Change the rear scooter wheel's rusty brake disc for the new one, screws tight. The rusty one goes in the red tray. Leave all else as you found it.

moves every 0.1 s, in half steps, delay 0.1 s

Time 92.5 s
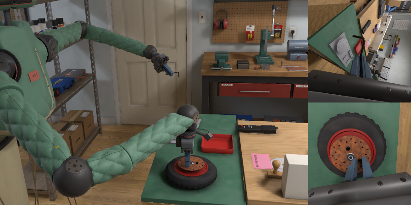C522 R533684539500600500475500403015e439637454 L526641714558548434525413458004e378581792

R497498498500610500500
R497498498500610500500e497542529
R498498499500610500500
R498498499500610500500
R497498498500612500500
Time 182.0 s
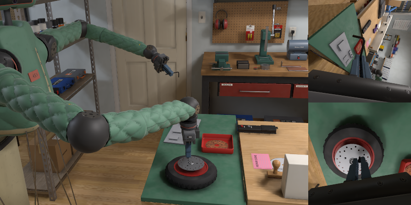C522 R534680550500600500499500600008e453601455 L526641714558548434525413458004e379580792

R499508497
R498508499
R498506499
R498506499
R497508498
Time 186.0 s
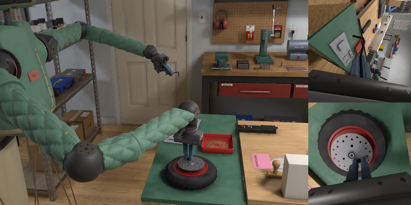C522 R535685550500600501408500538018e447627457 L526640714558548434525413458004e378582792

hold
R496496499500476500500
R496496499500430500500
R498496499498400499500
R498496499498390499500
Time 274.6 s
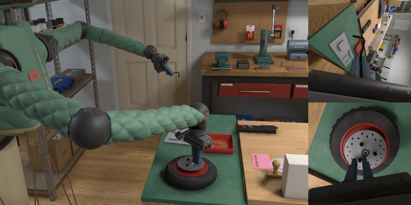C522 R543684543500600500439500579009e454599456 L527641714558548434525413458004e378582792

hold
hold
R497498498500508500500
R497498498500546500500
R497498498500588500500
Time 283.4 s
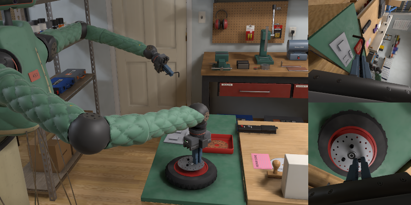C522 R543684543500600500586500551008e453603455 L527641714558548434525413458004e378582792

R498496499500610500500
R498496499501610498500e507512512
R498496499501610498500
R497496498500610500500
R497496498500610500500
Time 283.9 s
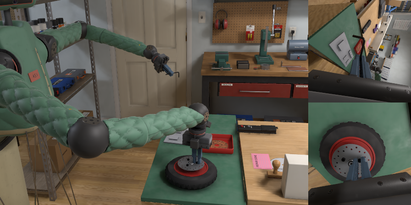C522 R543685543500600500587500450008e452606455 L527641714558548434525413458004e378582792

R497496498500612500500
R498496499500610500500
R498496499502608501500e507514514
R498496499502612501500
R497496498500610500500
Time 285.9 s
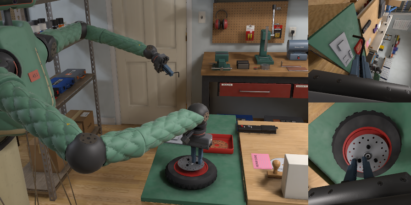C522 R543684543500600500411500546019e449619456 L527641714558548434525413458004e378582792

R497498498500500500500
R498498499500476500500
R498498499500430500500
R498498499500400500500
R497498498500390500500e515480510
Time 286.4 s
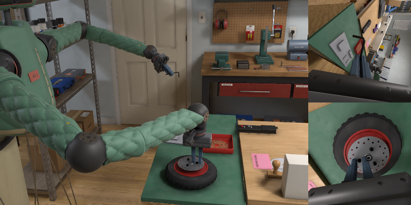C522 R543685543500600501401500514014e449618456 L527641714558548434525413458004e378582792

R497496498499390497500
R497496498499390497500
R499496497500390500500
R499496497500390500500
R498498499500390500500
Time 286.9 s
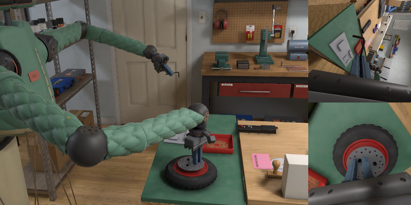C522 R543684542500600500438500422014e451613455 L527641714558548434525413458004e378582792

R497498498500388500500
R497496498500390500500e512484511
R497496498501392498500
R498496499501392498500
R498496499500388500500
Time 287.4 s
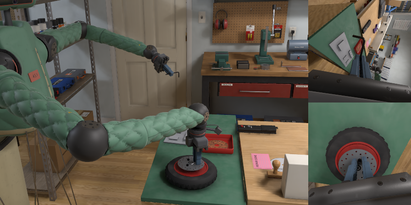C522 R543685543500600501546500411014e452608455 L527641714558548434525413458004e378582792

R498496499498388499500
R497498498500388500500
R497498498500388500500
R497498498501390498500e513490513
R498496499501388498500
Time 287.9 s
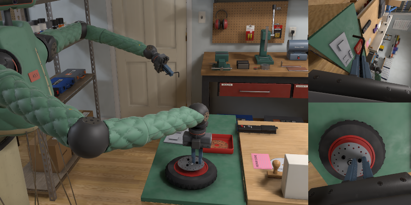C522 R543685543500600500600500496014e453605455 L527641714558548434525413458004e378582792

R499496497500390500500
R497498498500390500500
R497498498500392500500
R498496499500392500500
R498496499500388500500
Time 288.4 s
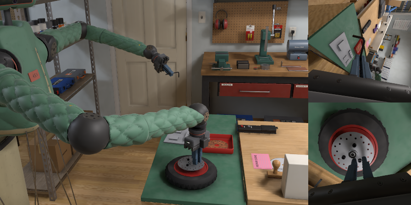C522 R543685543500600500554500584014e453602455 L527641714558548434525413458004e378582792

R498496499501390498500e511490512
R498498499501388498500
R497496498498388499500
R497498498498390499500
R498498499500416500500
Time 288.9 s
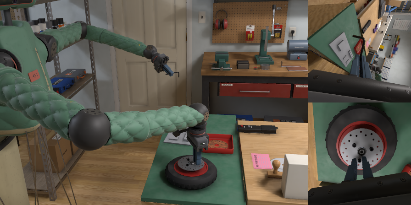C522 R543684543501600500464500593014e454600455 L527641714558548434525413458004e378582792

R498498499500458500500
R497496498500488500500
R497496498
R498496499500500500485
hold
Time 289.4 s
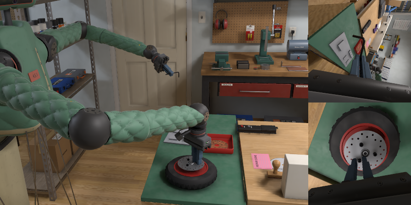C522 R543684543500600500438500579014e454599456 L527641714558548434525413458004e378582792

hold
R497498498
R497498498500526500500
R497498498500568500500
R497498498500596500500
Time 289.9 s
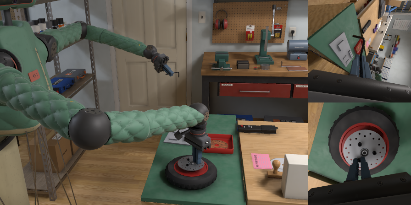C522 R543684543500600500451500587008e454599456 L527641714558548434525413458004e378582792

R497498498500606500500e507510512
R497498498501606498500
R498498499501606498500
R497498498502608501500
R497498498502606501500
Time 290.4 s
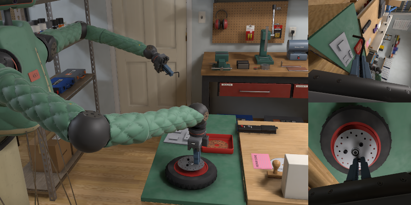C522 R543684543501600500546500589008e453601455 L527641714558548434525413458004e378582792

R497498498502610501500e507512512
R498498499500608500500
R498498499500608500500
R498498499500606500500
R497498498500606500500
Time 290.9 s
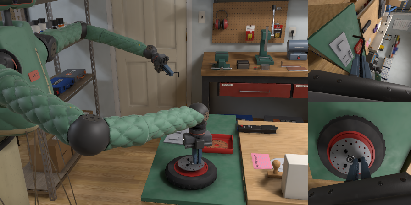C522 R543685543500600500600500506008e453604455 L527641714558548434525413458004e378582792

R497498498501606498500
R498498499501606498500e505512511
R498498499500608500500
R498498499502608501500
R498498499502606501500
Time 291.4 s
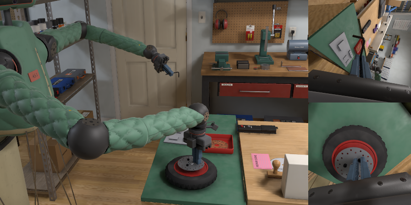C522 R543685543500600500558500419008e452607455 L527641714558548434525413458004e378582792

R497498498500608500500
R498498499500608500500
R498498499500606500500
R498498499500608500500e506514513
R498498499500606500500
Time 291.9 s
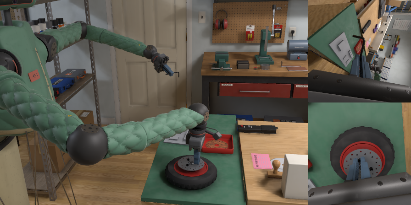C522 R543685543500600500461500408008e451611455 L527641714558548434525413458004e378582792

R498498499500606500500
R498498499500606500500
R497498498500608500500
R498498499501608498500e504518512
R498498499500608500500
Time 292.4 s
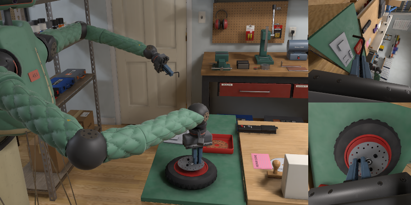C522 R543685543500600500401500485009e450615456 L527641714558548434525413458004e378582792

R497498498502582501500
R498498499500540500500
R498498499500510500500
hold
hold
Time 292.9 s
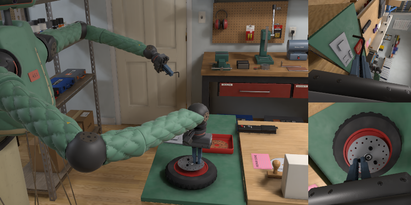C522 R543685543500600500406500533008e450618456 L526641714558548434525413458004e378582792

R497498498500498500510
R497498498501500498507
R498498499501500498500
hold
R497492498
R497484498
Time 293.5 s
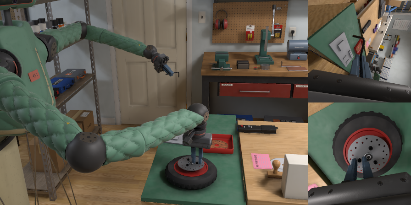C522 R543685543500600501405500533015e449618456 L527641714558548434525413458004e378582792

R493482503500492500500
R486484514500476500500
R478490529500466500500
R471494541500462500500
R469498539500462500500
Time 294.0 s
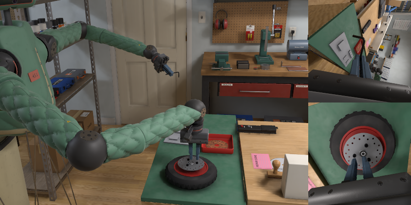C522 R540682547500600501401500514015e450617456 L527641714558548434525413458004e378582792

R472500534500460500500
R478502526500462500500
R483504518500462500500
R489502509500472500500
R494498501500486500500e511496512
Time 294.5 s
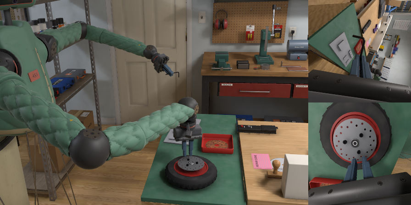C522 R534683555500600500402500478015e452617458 L527641714558548434525413458004e378582792

R498498499
hold
hold
R498492496497486498540
R499490494492470497540
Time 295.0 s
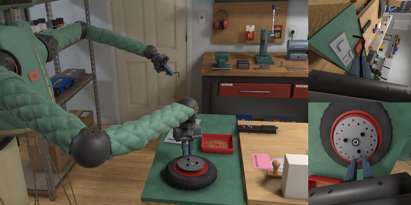C522 R534683555500600500403500474015e452616458 L527641714558548434525413458004e378582792

R499488494489464495540
R498486492489466495540
R498486489492466494540
R501486488492464494540
R500486486490464493530
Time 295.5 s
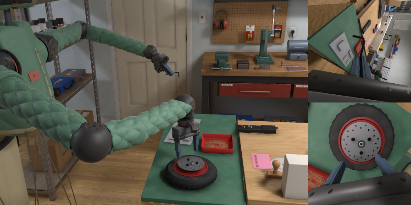C522 R534680554506599492417500444091e453611458 L527641714558548434525413458004e378582792

R501488481491464492500
R501490481493464493500
R502488479494466491500
R500488478494466491500e497482491
R499492476494464491500
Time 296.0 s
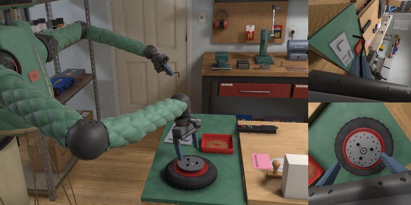C522 R535677548518598488443500418110e451605453 L527641714558548434525413458004e378582792

R502492475495464489500
R500494474495466489500 L483494501
R502494472495466489500 L483496486e494552498
R501496477497466491500 L483498465e498588496
R502498475498466489500 L489502433501502498500e506648487
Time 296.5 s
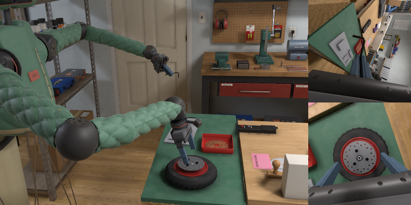C522 R536676542531595492474500404110e445602446 L526640710558548434525413458004e378587792

R499502476498466489500 L492510411e522660478
R501498477499464490500 L495506399498502499500e537626474
R502500479501464488500 L496508394
R500502478501466488500 L496510394500502500500
R499504480501464488500 L495510391
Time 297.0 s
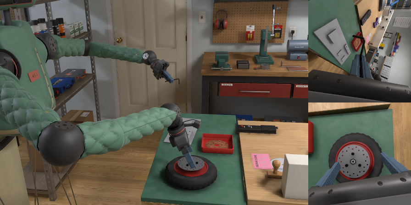C522 R537677537541591501504500400110e438601439 L525644686557548433524413458004e383610788

R499502483503464488500 L494510393501502498500
R500502486503464488500e477496480 L494510393501504498500
R499502487502466489500 L495510396
R498504489504466491500 L496512397
R498506492507464490500 L496512394500502500500
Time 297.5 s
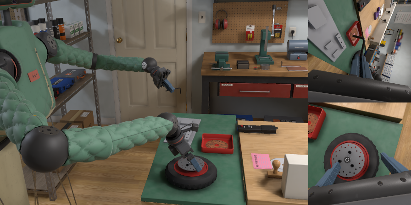C522 R537679533547586520540500408110e429601430 L525648655556548432523413457004e400636775

R498504492507464490500 L494512393
R496504492507466490500 L496512394500502500500
R494506494507466490500 L496512394
R496506495507464490500 L495512396500502500500e559568419
R496506499507464493500 L494512393e558562416
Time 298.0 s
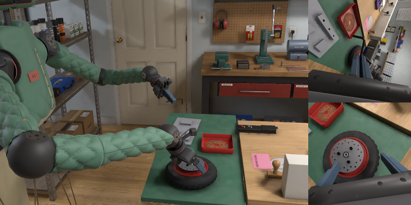C522 R537681531545581538565500424110e424601427 L525652628554548431522413457004e411653760

R493506503509464494500 L496514394500502500500e556560412
R493506503510464492500 L495516396500502500500e551560409
R493502503510464492500 L495516399500502500500e545554410
R495500504509464494500 L496514397498502499500e545548407
R492502504509464494500 L495516396498502499500e541544405
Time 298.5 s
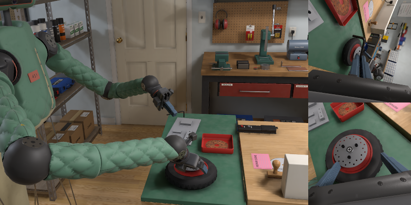C522 R536683531532574560588500453110e421606426 L524657596553548430521413456004e426671733

R491500506511464495500 L495520396500502500500
R493498507511464495500 L497520400500502500500
R493500507509464497500 L495520399500502500500e532532404
R494506506506478499500 L495520403500502500500e531526410
R495514504 L495522403e525524408
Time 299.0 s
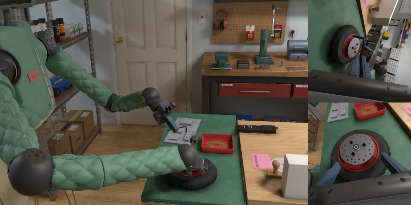C522 R535684532514567573598500481110e421614428 L524662570551548429521413456004e433680712

R498520503 L494528405500502500500
R498524503 L495526413501502498500
R498524503 L496528430501502498500
R496528502 L498528446498502499500e510510449
R496532502 L499528466
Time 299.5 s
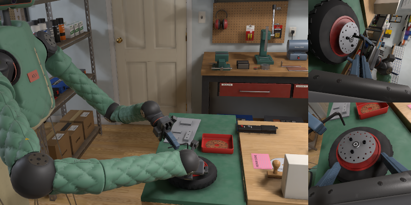C522 R535688532514566574598500482110e422618430 L523670547550548428519413455004e437687690

L502524482
L502514494
hold
hold
hold
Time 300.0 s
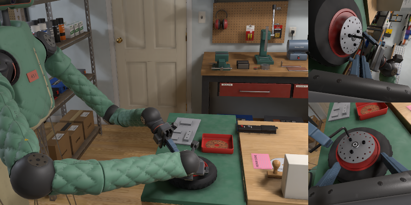C522 R535688532514565575598500482110e422619430 L523675543550548428519413455004e436688686

hold
hold
L499494502
hold
hold
L501496503
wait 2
L499504497500494500500
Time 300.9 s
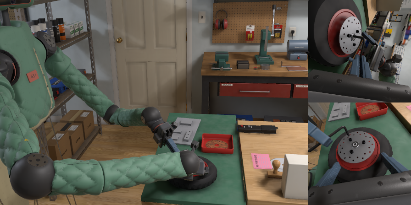C522 R535688532514565575598500482110e422619430 L523674543550548428519413455004e436688686

L500508493500488500500
L502508494
L501506498
L498504503
L497504505500504500500
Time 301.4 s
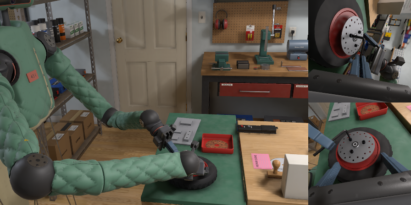C522 R535688532514565575598500482110e422619430 L524677541554548431521413456004e434691682

L496502507500510500500
L496500507499516502500
L497500508499516502500
L496500509500514500500e529470529
L497500505501508498500e519480518
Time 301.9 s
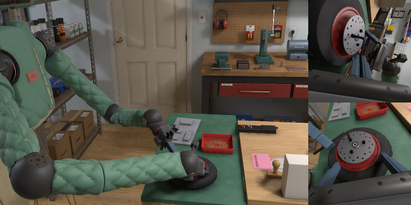C522 R535688532514565575598500482110e422619430 L523678543545548425517413455004e437688688

Le511492502
L499498502
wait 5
L499500502
hold
hold
L497500508502512501500
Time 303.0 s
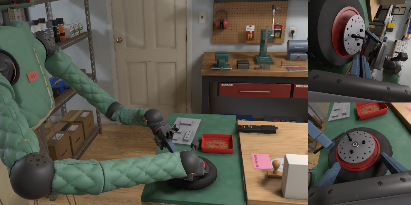C522 R535688532514565575598500482110e422619430 L523678543544548424515413454004e439685691

L493500514503524502500
L494500520503528502500
L494500520503526499500
L496500521503526499500
L496500524503526499500
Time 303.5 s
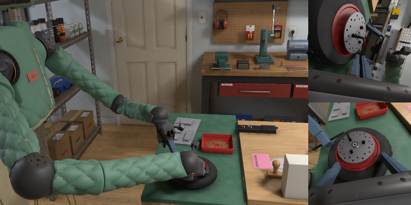C522 R535688532514565575598500481110e422619430 L522678545528549417506413451004e446676699

L498500525503526499500
L500500526503522499500
L500500522501512498500
hold
L502500516503500499500
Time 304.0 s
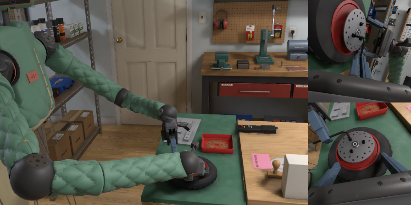C522 R535688532514565575598500481110e422619430 L521678548510548413496413451004e451669703

hold
hold
L502500516502506501500
L502498518502512504500e514484500
L501498517502508504500e512486501
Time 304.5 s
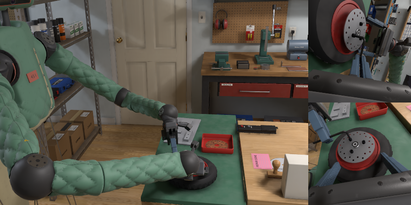C522 R535688532514565575598500482110e422619430 L521678549506549413495413451004e452668703

Le506492502
hold
hold
L502500516502506501500
L502500518502512501500
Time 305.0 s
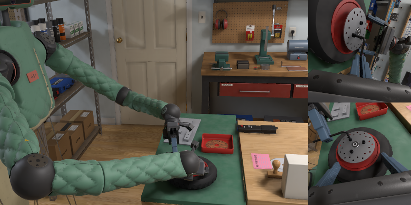C522 R535688532514565575598500482110e422619430 L521678549503549413494413451004e452667703

L501500517502508501500
L502500516
hold
hold
L503500517503506502500
L502500518504512505500
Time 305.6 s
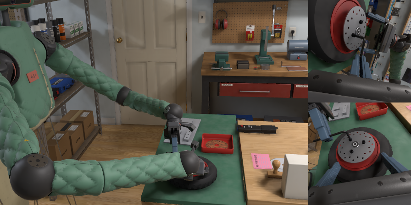C522 R535688532514565575598500481110e422619430 L521678550496549413492413452004e454667702

L502500518503508502500
hold
hold
L502498511502494501500
L502498504503490502500
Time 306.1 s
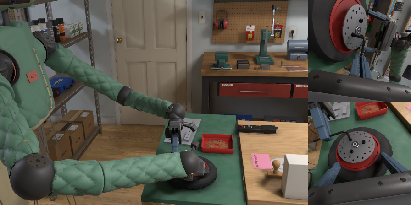C522 R535688532514565575598500481110e422619430 L521678550492549413492413452004e454666701

L501498498503488502500
L499496494501488503500
L501496496501492503500
hold
L500490500
